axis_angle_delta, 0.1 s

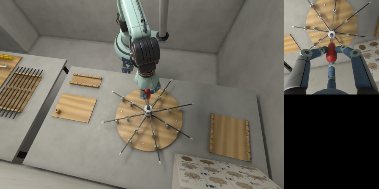R 457 217 318, 0 0 -100, 69 72 0, 21, tips 0 -18 146, 16 9 145, -16 10 146. Base. Camera 789 296 929, -45 -14 -88, -21 98 -5

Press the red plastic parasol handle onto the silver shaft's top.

position: -0.1 0.0 -0.9; gripper: 0.6; thumb: 0.0 2.5 -1.4; index: -2.8 -1.8 -2.1; middle: 2.9 -1.9 -2.2
base: 0.0 0.0 0.0
